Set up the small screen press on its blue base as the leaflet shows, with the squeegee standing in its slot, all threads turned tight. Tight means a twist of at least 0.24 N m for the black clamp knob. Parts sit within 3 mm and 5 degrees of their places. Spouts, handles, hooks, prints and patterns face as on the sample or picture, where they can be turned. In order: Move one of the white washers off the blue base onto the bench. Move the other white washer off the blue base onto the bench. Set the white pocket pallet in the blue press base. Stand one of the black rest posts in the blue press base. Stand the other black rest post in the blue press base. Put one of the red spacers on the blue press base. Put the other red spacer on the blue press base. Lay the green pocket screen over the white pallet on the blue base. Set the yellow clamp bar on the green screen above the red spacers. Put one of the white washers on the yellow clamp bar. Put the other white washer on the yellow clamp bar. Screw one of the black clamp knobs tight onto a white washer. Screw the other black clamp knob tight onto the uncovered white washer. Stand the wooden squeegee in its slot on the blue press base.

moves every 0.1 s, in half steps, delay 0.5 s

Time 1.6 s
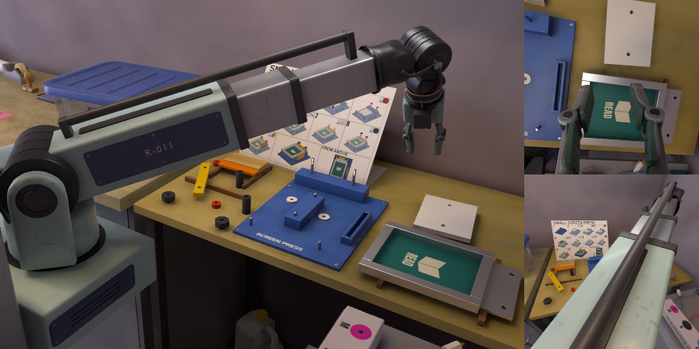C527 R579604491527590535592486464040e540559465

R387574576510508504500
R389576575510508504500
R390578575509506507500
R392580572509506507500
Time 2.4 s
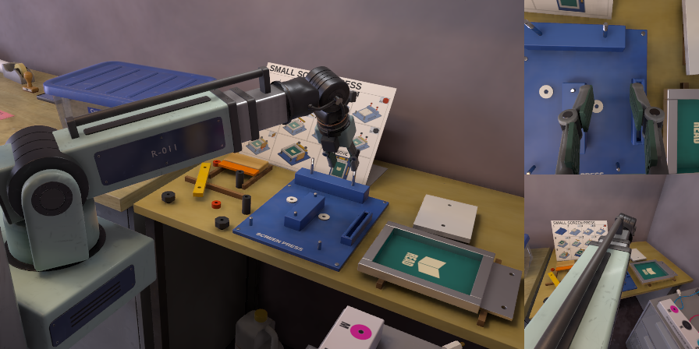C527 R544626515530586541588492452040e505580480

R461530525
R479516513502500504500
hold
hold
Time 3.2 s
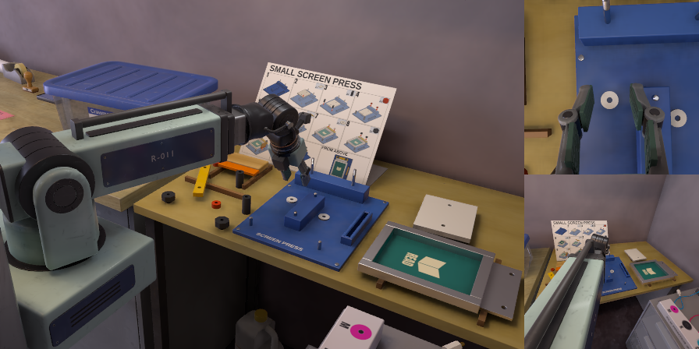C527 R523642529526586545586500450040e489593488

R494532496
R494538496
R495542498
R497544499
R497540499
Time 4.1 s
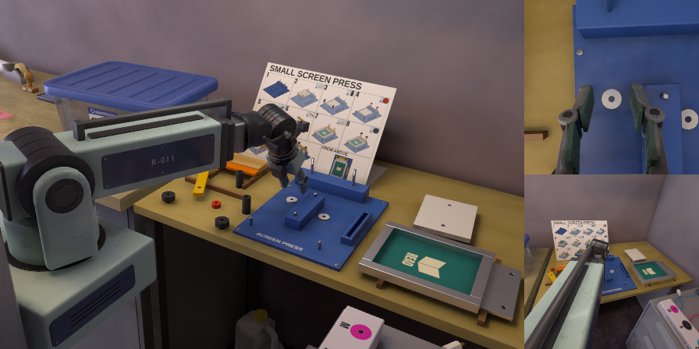C527 R522649529526586545586500450040e488599488

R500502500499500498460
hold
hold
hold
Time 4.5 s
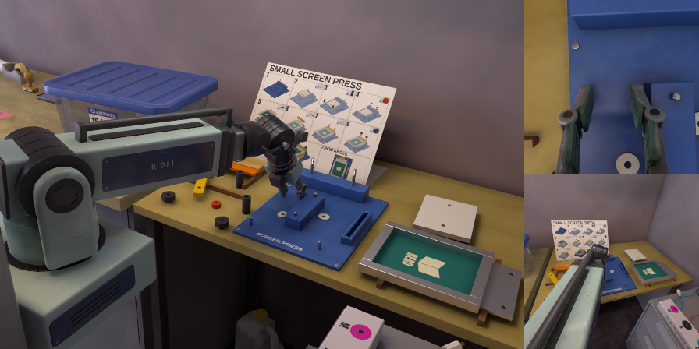C527 R522654529526586545586500450040e488603488

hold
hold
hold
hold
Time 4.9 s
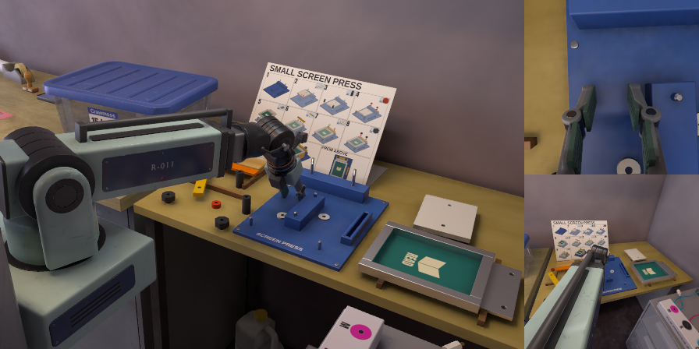C527 R522654529526586545586500450013e488603488

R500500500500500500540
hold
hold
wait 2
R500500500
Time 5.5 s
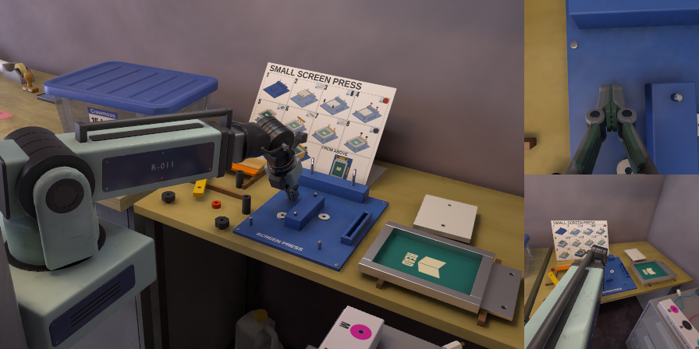C527 R522654529526586544586499450000e488603488

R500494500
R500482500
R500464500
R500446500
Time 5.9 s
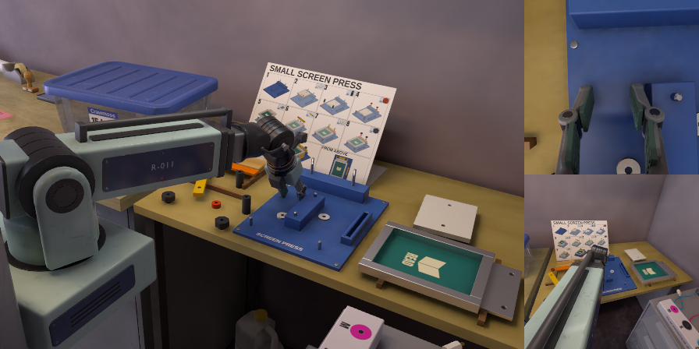C527 R522654529526586544586499450040e488603488

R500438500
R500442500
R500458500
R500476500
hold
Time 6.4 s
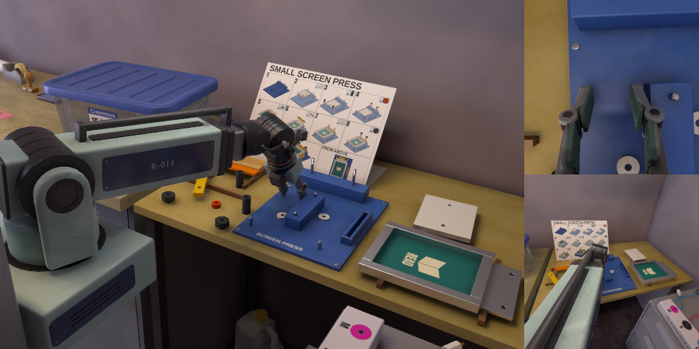C527 R522651529526586544586499450040e488599488

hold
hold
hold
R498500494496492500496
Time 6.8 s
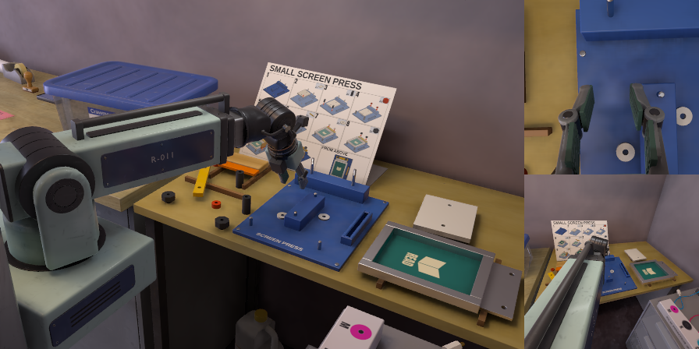C527 R522642529526586544586499450040e487593488

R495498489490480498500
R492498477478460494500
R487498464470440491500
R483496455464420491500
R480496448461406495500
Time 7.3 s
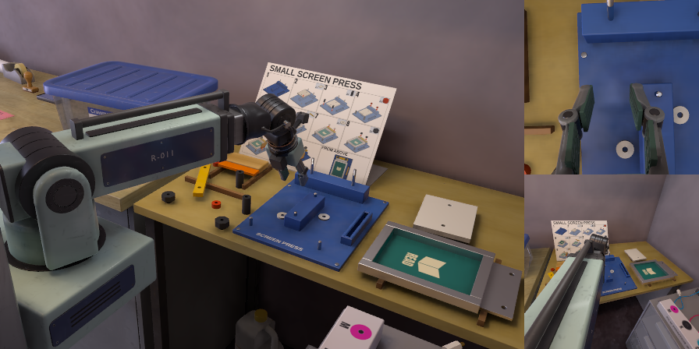C527 R522642529526586544587499450040e487593488

R478498444462396499500
R478500444464394502500
R479502446467398505500
R480504452473408509500
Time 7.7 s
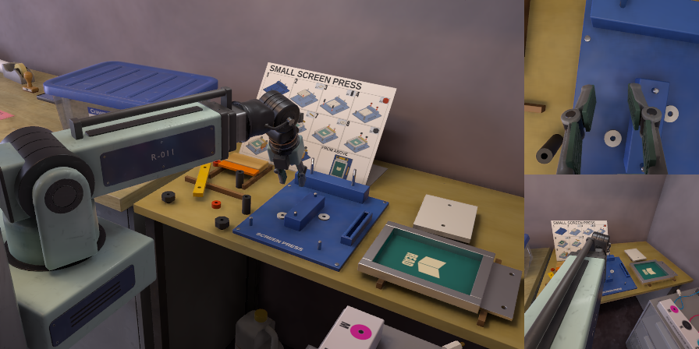C527 R520641524518591538597490476036e490591487

R484506463481428510500
R488506472487450510500
R494504485492470506500
R497502493
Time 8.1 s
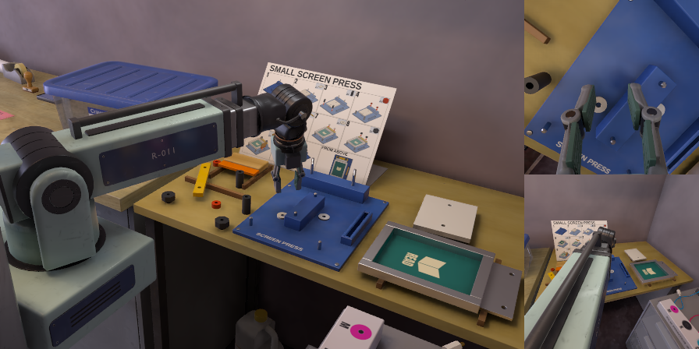C527 R517641515501597525594491533036e496588487

hold
hold
hold
R500510500500492500504
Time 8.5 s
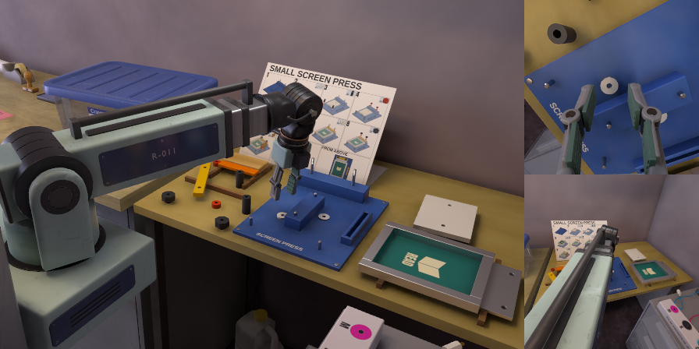C527 R515642511490598515579499561036e499587488

R500522500500482500500
R500538500500474500500
R502546499500470500500
R501550497500478500500
R499546498
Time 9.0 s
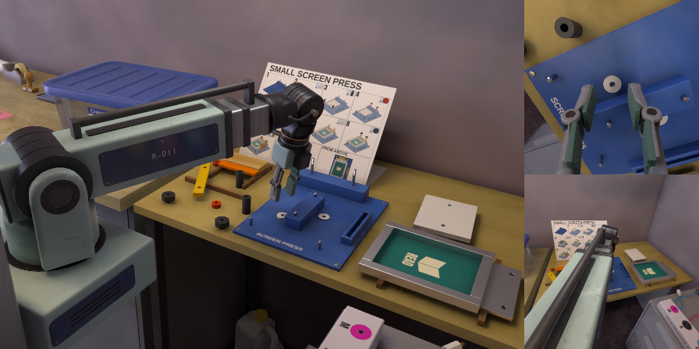C527 R514642510489599513577500564036e500588488

R499538498
R500530500
R500520500
hold
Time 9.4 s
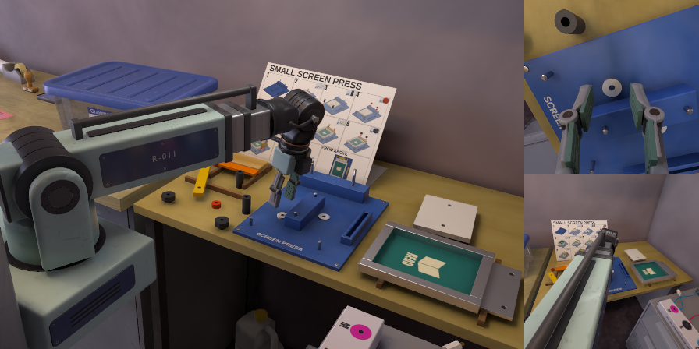C527 R514648510487599511567500574040e501593489

hold
R500500500500500500460
hold
hold
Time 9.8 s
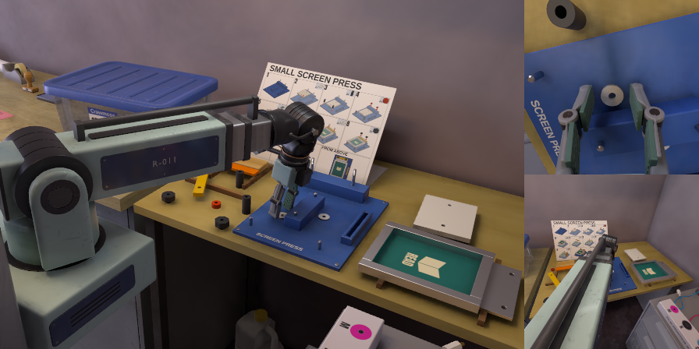C527 R514654510487599511565500576040e502597489

hold
hold
hold
hold
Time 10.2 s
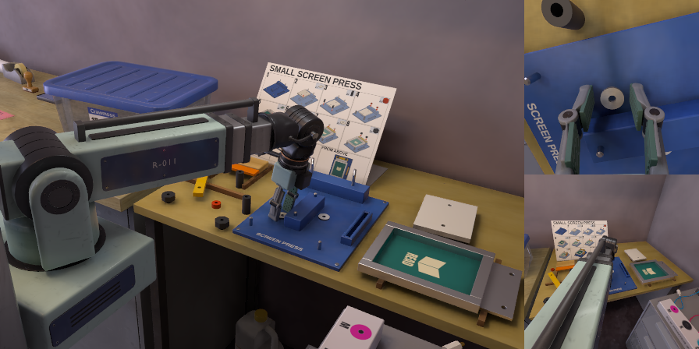C527 R514655510487599511565500576038e502598489

hold
R500488500
R498476505
R486468530
R471470560502498499500
R455482595
R445496617
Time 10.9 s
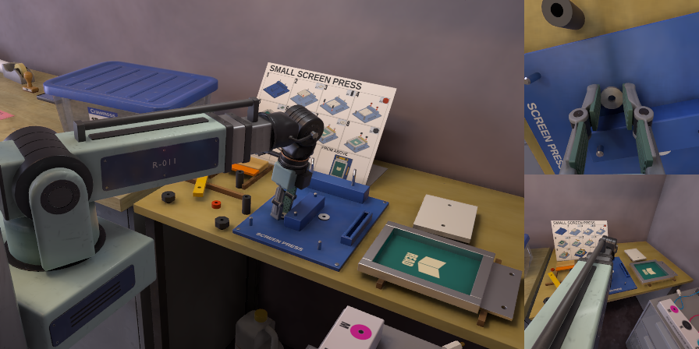C527 R514655510487599511565500576024e501597489

R441510623503500501500
R444520615
R454522591
R469520565501500502500
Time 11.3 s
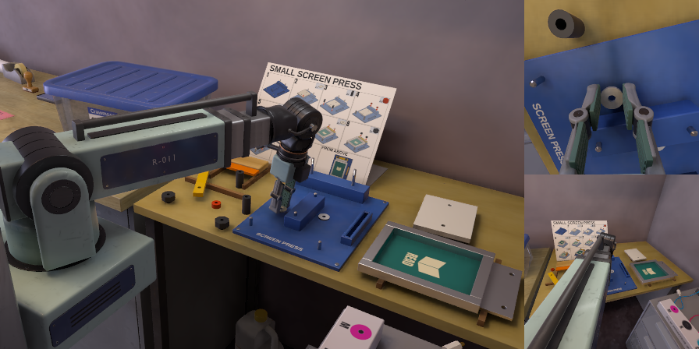C527 R512650515487599511565500576024e499594495

R481518538
R492520517
R496522506
R498520501
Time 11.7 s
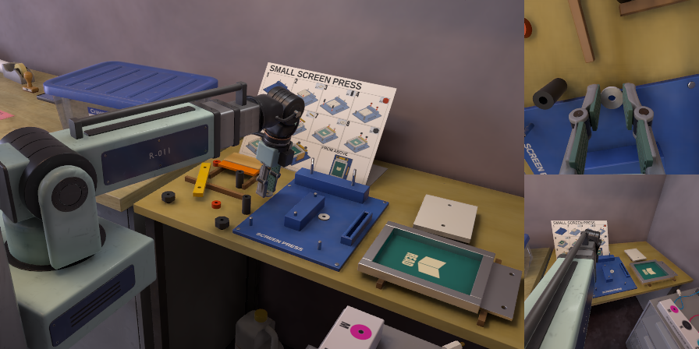C527 R503651533487598511564500577024e493595510

R500514500
R500508500
hold
hold
